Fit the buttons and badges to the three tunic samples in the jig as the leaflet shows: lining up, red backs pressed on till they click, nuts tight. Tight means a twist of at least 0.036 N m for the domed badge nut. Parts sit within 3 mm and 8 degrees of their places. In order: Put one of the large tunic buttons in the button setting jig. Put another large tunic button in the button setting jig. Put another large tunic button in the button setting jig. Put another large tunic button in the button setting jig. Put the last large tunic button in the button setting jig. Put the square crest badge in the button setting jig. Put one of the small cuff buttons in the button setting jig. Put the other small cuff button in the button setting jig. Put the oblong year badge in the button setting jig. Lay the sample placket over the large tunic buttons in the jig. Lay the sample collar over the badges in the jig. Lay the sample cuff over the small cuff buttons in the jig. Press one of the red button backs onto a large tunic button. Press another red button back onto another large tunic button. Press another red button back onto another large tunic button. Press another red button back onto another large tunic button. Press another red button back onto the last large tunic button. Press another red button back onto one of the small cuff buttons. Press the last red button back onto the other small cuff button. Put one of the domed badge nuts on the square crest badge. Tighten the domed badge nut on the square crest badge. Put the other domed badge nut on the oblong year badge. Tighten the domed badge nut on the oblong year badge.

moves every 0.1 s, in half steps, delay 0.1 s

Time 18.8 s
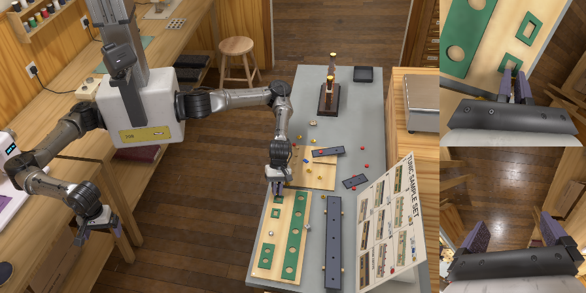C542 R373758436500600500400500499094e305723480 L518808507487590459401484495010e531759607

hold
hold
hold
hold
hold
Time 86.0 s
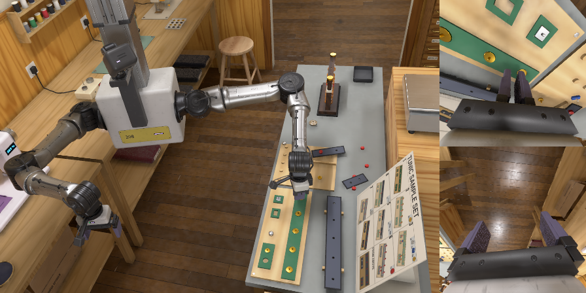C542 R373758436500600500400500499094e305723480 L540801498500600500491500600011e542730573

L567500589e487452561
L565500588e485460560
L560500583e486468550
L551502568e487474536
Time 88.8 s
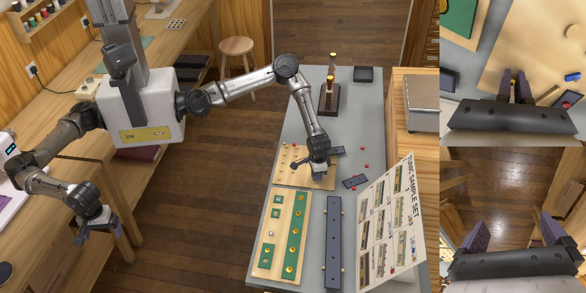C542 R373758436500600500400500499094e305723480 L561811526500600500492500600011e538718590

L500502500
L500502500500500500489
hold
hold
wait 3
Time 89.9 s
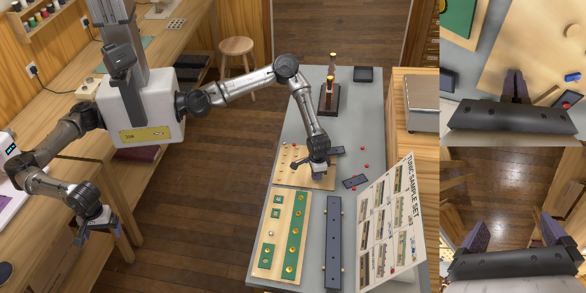C542 R373758436500600500400500499094e305723480 L561810526500600500492500600002e538718590

L497440495
L488456481
L476480463
L457496440
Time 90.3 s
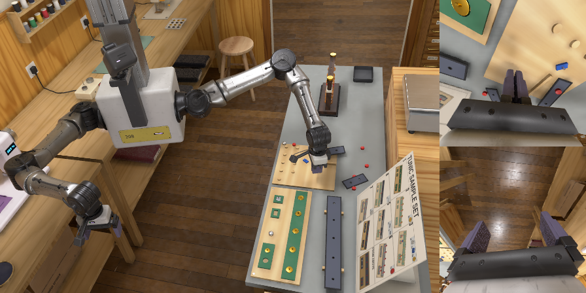C542 R373758436500600500400500499094e305723480 L560800525500600500492500600002e537715593

L445500423
L439502413
L440500409
L438500409
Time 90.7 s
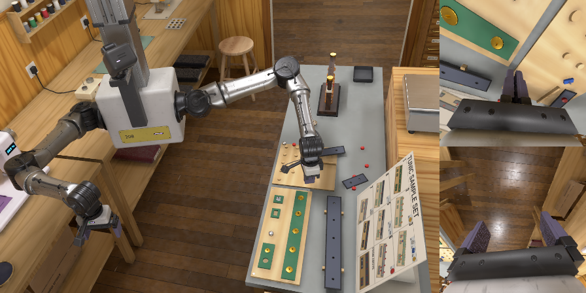C542 R373758436500600500400500499094e305723480 L549799509500600500492500600002e540721584

L436500408
L437500406
L437500406
L436502408
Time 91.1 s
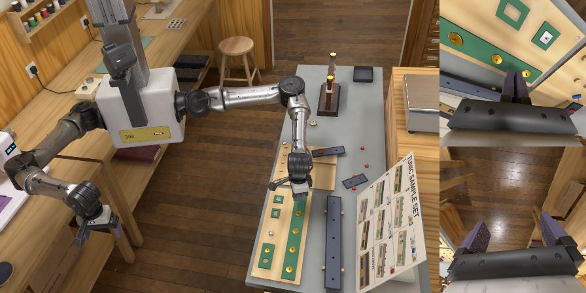C542 R373758436500600500400500499094e305723480 L535799489500600500492500600002e542734568

L438502409
L438500409e476556405
L436500408e469546402
L436500408e463540407
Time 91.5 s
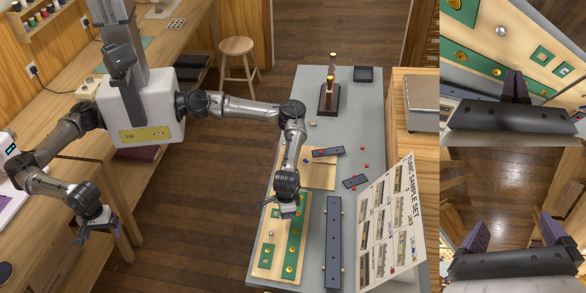C542 R373758436500600500400500499094e305723480 L522799469500600500492500600003e538748549

L438502410e456538405
L438500410e449530405
L440500411e444522408
L447504423e447516421
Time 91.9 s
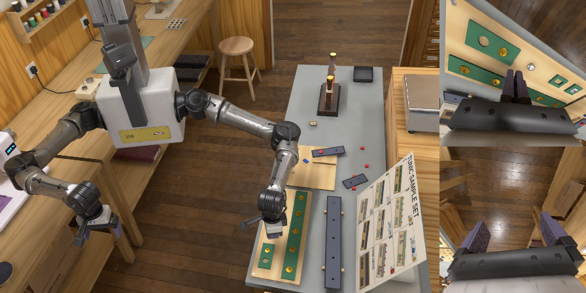C542 R373758436500600500400500499094e305722480 L508799449500600500492500600003e529756528

L457510440
L476516463
L488522483
L497524495
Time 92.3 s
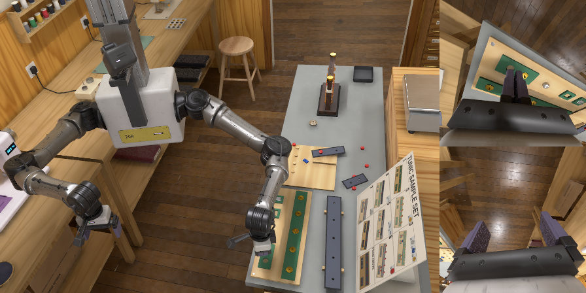C542 R373758436500600500400500499094e305722480 L498801435500600500492500600003e519759514

L500524500
L500520500
L500514500
L500508500
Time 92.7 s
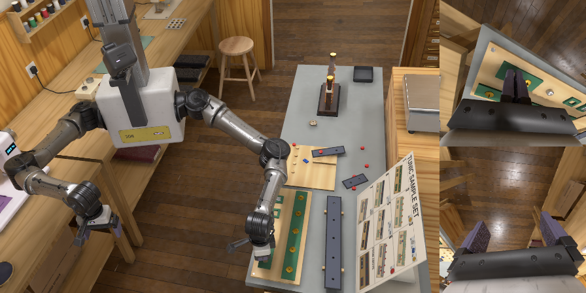C542 R373758436500600500400500499094e305722480 L498806435500600500492500600003e518761514

hold
hold
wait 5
L500502502
L500506502
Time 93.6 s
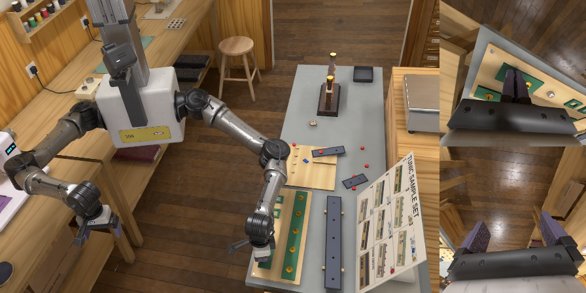C542 R373758436500600500400500499094e305722480 L498807435500600500492500600003e518762514

L500510502
L498514500
L498514500
L500510500
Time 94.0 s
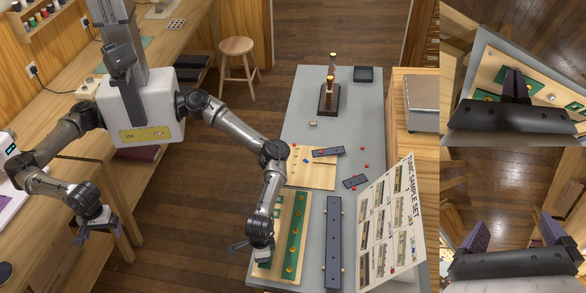C542 R373758436500600500400500499094e305722480 L498809435500600500492500600003e518762514

L502506500
L500504500
L500504500
hold
hold
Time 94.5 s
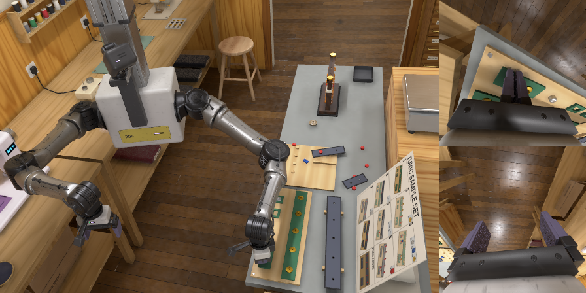C542 R373758436500600500400500499094e305722480 L498810435500600500492500600003e518763514

L500504500502500500510
L500504500502500500508
L500504500500500500500
hold
hold
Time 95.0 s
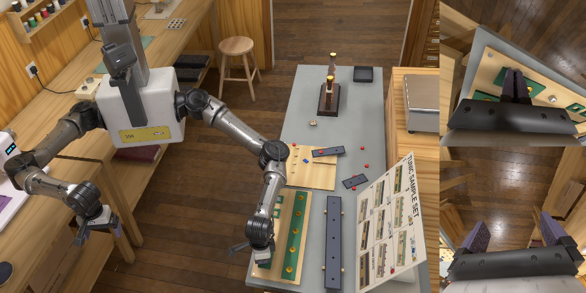C542 R373758436500600500400500499094e305722480 L498810435500600500492500600007e517763514

L500504502
L500496502
L500484502
L501466502
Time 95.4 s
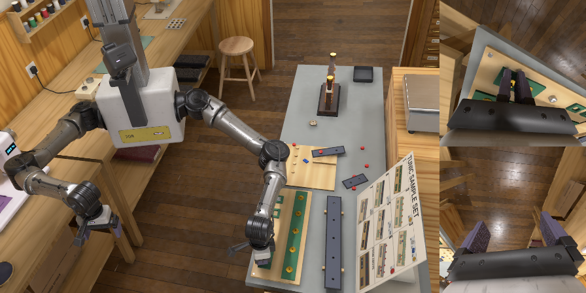C542 R373758436500600500400500499094e305722480 L498810435500600500492500600011e518763514

L503450505
L510456519
L519478542
L531496567
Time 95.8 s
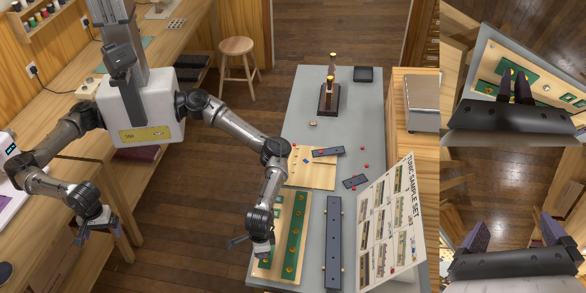C542 R373758436500600500400500499094e305722480 L499801437500600500492500600011e520760516

L540500588
L545500600
L547500602
L547500602
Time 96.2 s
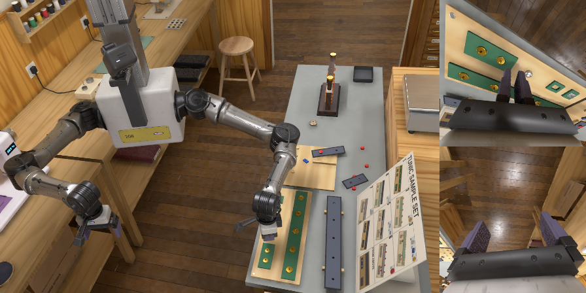C542 R373758436500600500400500499094e305722480 L507801454500600500492500600011e531756532

L545500602
L546500604
L546500604
L546500604
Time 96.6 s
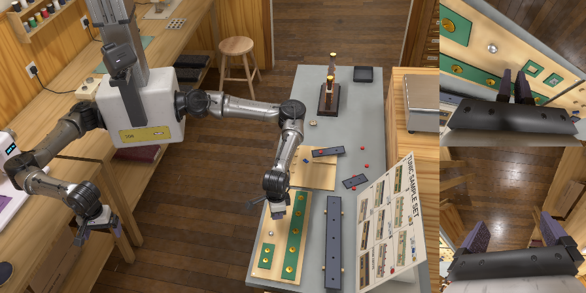C542 R373758436500600500400500499094e305722480 L517801477500600500492500600011e540745555

L547500602e506422592
L547500602
L547500602
L546500604
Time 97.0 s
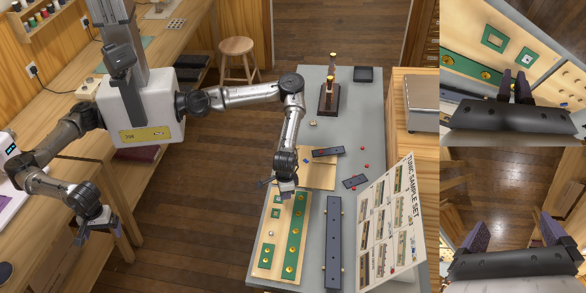C542 R373758436500600500400500499094e305723480 L527801499500600500492500600011e542728575

L547500602
L547498602e472440573
L547500602e470450573
L546500604
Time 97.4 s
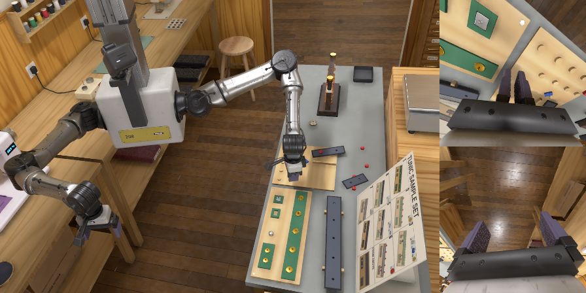C542 R373758436500600500400500499094e305723480 L537801522500600500492500600011e536712592

L545500602
L543500593
L536502581
L526504560
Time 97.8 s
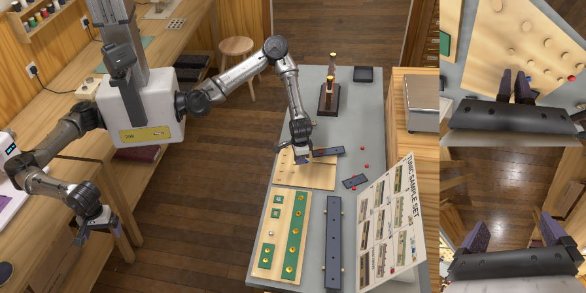C542 R373758436500600500400500499094e305723480 L547801544500600500492500600011e529704605

L517508533
L507510512
L501510502
L500510500
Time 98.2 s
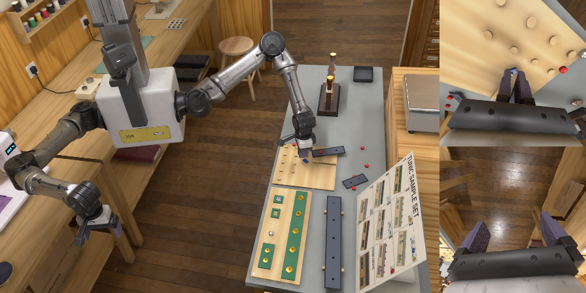C542 R373758436500600500400500499094e305723480 L551803553500600500492500600011e527702609

L500508502
hold
L500502500
hold
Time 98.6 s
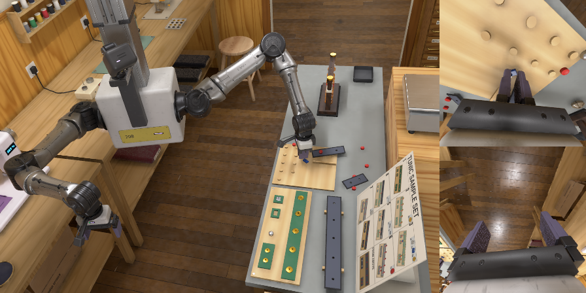C542 R373758436500600500400500499094e305723480 L551804553500600500492500600011e528703609

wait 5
L498504500
L499508498
L499516498
L500524500
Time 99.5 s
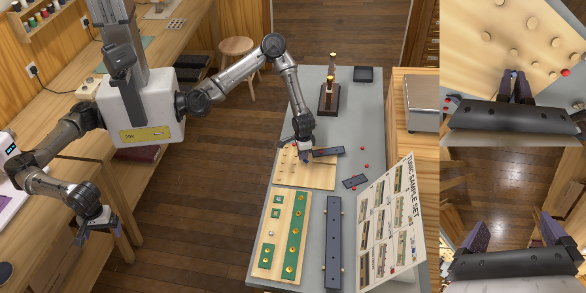C542 R373758436500600500400500499094e305723480 L551805553500600500492500600011e528703608

L500526502
L500522502
L500514500
L502508499
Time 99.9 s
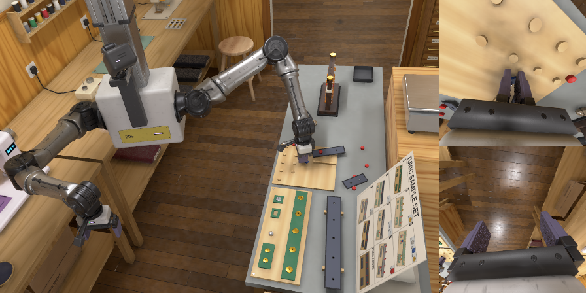C542 R373758436500600500400500499094e305723480 L551810553500600500492500600011e530705606

hold
L502502500500498500489
hold
L502502500500500500500
